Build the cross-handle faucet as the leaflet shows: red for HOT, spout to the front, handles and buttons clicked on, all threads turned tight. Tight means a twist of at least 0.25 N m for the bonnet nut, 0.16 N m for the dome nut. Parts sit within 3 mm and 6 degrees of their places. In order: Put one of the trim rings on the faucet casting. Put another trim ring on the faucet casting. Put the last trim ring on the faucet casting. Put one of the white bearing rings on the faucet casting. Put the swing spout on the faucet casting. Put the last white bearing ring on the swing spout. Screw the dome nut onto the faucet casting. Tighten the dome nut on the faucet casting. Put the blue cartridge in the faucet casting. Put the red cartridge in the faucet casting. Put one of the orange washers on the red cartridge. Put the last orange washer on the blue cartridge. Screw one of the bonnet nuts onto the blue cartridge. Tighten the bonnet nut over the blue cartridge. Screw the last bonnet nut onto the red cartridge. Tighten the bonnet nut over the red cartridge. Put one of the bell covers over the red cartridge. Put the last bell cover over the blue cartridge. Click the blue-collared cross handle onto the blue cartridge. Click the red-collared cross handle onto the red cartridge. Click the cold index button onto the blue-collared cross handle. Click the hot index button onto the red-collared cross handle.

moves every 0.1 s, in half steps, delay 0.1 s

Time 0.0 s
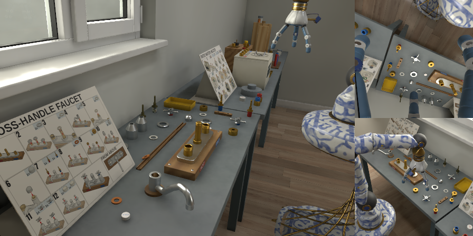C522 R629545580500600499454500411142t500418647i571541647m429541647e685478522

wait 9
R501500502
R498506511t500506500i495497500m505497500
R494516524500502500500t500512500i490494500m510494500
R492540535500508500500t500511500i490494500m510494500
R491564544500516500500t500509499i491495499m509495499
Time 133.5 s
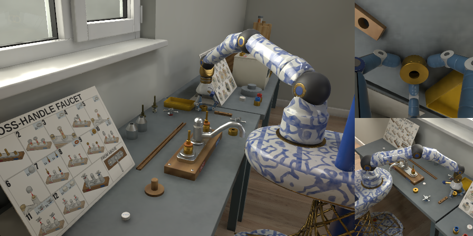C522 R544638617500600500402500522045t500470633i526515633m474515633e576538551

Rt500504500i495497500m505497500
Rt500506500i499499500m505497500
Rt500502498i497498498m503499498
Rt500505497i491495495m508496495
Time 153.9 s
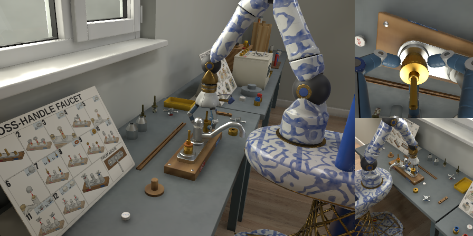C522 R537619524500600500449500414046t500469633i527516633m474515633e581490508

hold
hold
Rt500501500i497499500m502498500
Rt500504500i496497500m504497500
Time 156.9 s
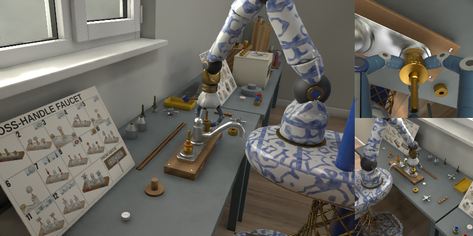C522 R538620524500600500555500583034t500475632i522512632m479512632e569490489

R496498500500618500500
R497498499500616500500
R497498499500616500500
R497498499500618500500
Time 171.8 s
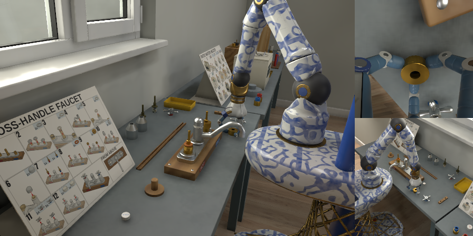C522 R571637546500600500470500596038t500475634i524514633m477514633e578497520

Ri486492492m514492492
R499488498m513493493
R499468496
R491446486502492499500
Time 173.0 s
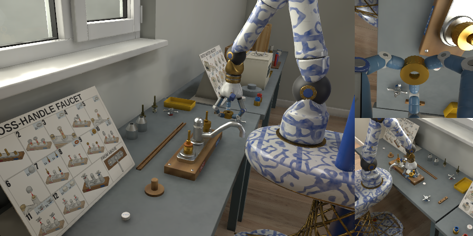C522 R559610530500600501417500555035t500475632i523513631m479513632e592482494

R469470458500426500500
R470472460500424500500
R472476461499424498500
R470478460499424498500
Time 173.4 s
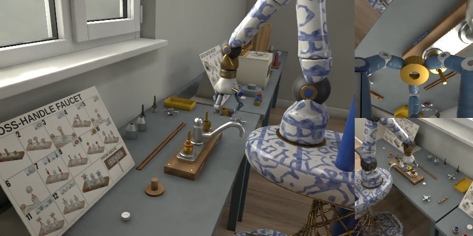C522 R552604522500600501400500502035t500475632i523513631m478513632e596480489

R470478460497424499500
R472478459498424501500
R471480462498426501500
R470480460500426500500
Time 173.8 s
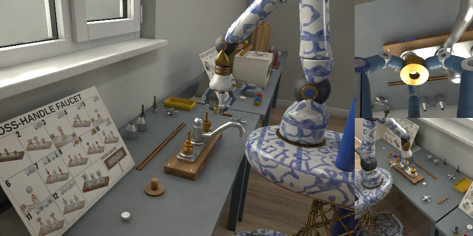C522 R546599513500600501415501448035t500475632i523513631m478513632e598479486

R469482458500424500500
R469482458500424500500
R468482456500424500500
R467484453499424498500
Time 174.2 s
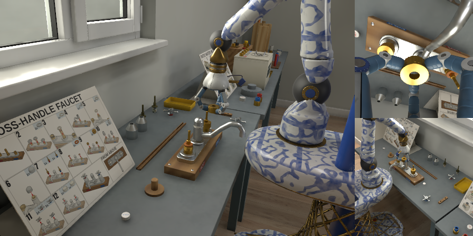C522 R539595505500600501455501411035t500475632i523513631m478513632e598479484

R464484451499424498500
R460486447498424501500
R456486442498424501500
R451490433500428500500
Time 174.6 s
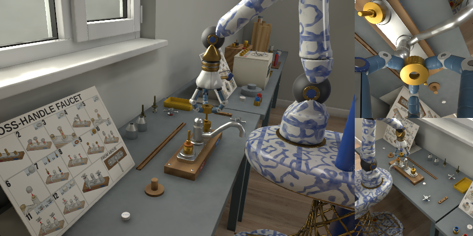C522 R532592494501600501510501401035t500475632i523513631m478513632e595480483

R444494425500432500500
R446504424498448501500
R454518434498470501500
R465528453498486501500
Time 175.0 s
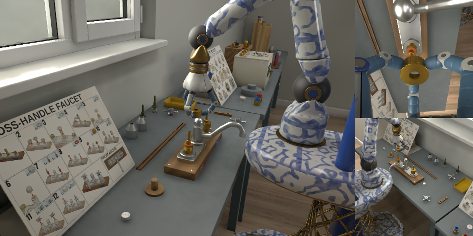C522 R520591479501600501555500417035t500475632i523513631m478513632e587482483

R480530476
R492524490
hold
hold
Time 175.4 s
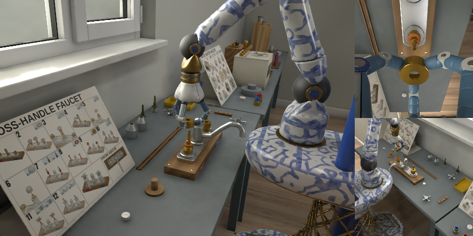C522 R515597473501600500561500420035t500475632i523513631m478513632e579485483

hold
hold
R505508513
R511516524
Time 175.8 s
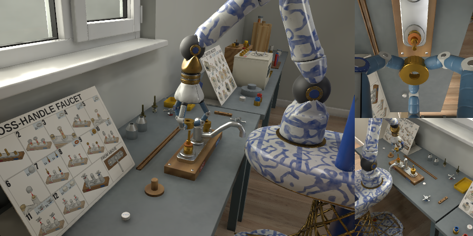C522 R515597473501600500560500420035t500475632i523513631m478513632e579485483

R509520524
R507520519
R504518511t500509494i487494494m513493492
R502514506
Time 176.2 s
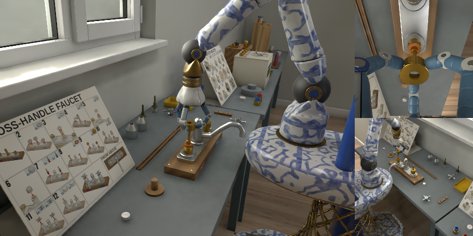C522 R517602477501600500560499420035t500475632i523513631m478513632e578485485

R501516502
R500522500
R502532499
R500542500
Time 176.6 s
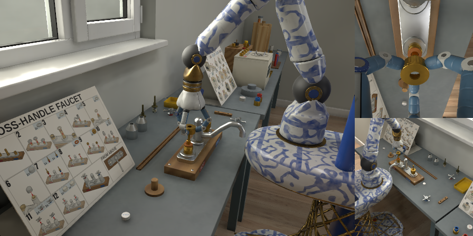C522 R517606478501600500560499420035t500475632i523514632m479513632e576486485

R500550500
R498550501
R500538500
R502526499
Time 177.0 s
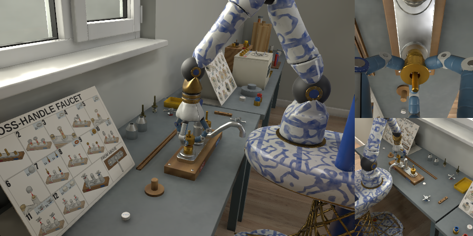C522 R517616478501600500560499420035t500475632i523514632m479513632e569490486

R502514499
hold
hold
R499502503502526499500
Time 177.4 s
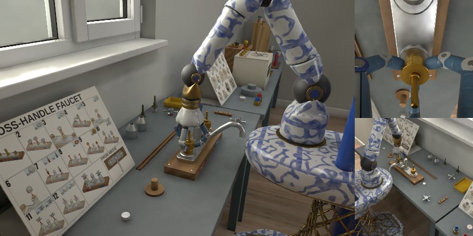C522 R518619477501600500560500420035t500475631i523514632m478513632e566492486

R501500502500556500500
R500500500500584500500
R500500500500602500500
R500500500500610500500
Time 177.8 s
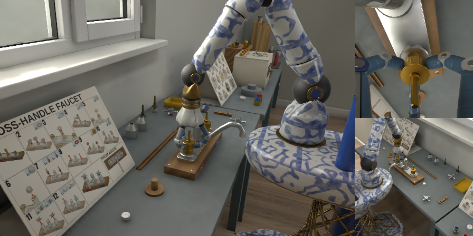C522 R518619478501600500528500404035t500475631i523513632m479513632e566491484

R499500498499612503500
R497500499501612502500
R497500499500612500500e499502464
R497500499498612501500
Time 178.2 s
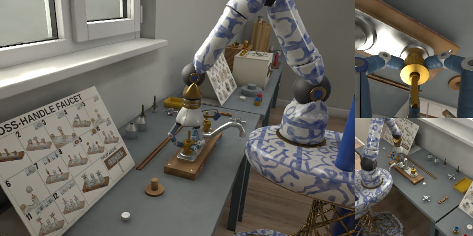C522 R518619478500600500449500414035t500475631i523513632m479513631e567491478

R497500497498612501500
R497500497500612500500
R497500497500612500500
R497500497501610502500
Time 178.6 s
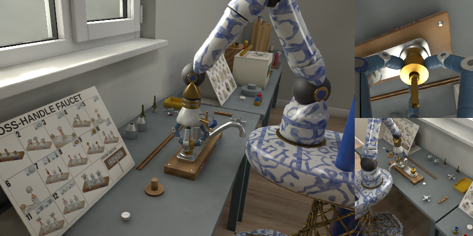C522 R518619478500600500402500479035t500474631i523512632m479512631e567491472

R495500498501610502500
R495500498498612501500e498508462
R495500498498612501500
R495500498500612500500
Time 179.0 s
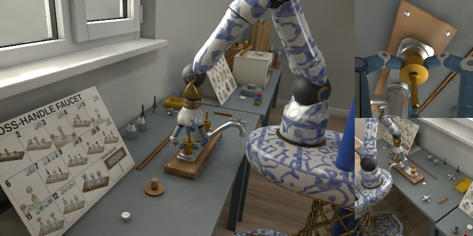C522 R518619478500600500418500557035t500474631i522513631m478512632e567492465

R495500498500612500500
R495500498501612502500
R495500498501612502500
R495500498500612500500
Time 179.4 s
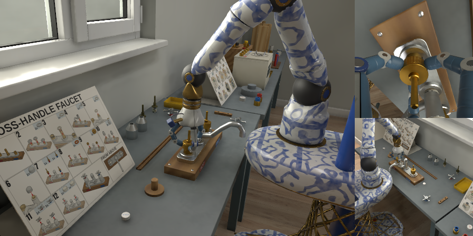C522 R518619478500600501486499599035t500474631i522513631m477512632e567494457

R496500500498612501500
R496500500498610501500e498520456
R497502499500610500500
R497502499500612500500
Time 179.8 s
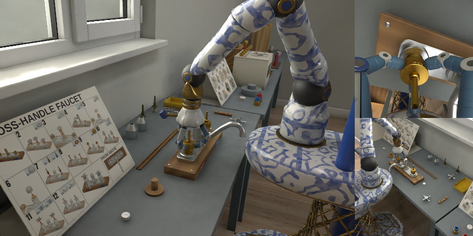C522 R518619478500600500563500578035t500475631i522513632m478513632e567497449

R497500499500610500500
R497500499500592500500
R499500498500570500500t500508496i487494493m513491493
R499500498500540500500
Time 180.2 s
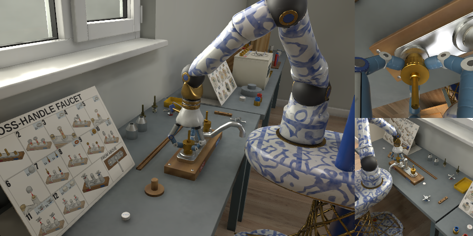C522 R518619478500600501599499512035t500476631i523513632m478514632e567502441

hold
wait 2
R499502498t500504498i492497497m507495497
Rt500499500i499500500m501500500
R499500498500496500500i501500500m499500500
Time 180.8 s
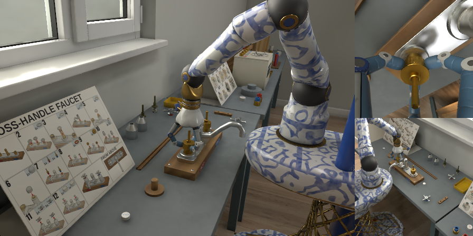C522 R518619478500600501600500494035t500476631i523513632m479514632e567503439

R499500498500492500500t500498500i501501500m499501500
R499502498498472501500t500498500i501501500m498501500
R502502499498450501500t500497500i501501500m498501500
R501500502500422500500i501500500m497501500
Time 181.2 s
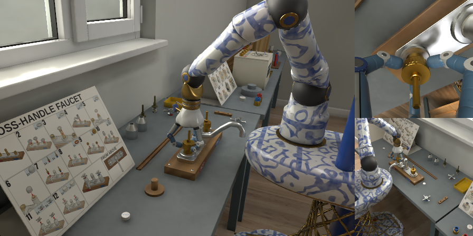C522 R517619478500600501600500508041t500473632i526515632m477515632e567503440

R501500502500402500500m498501500
R501500502500392500500t500498500e498482535
R501498502500390500500t500498501m499500500
R498498501500390500500m499499500
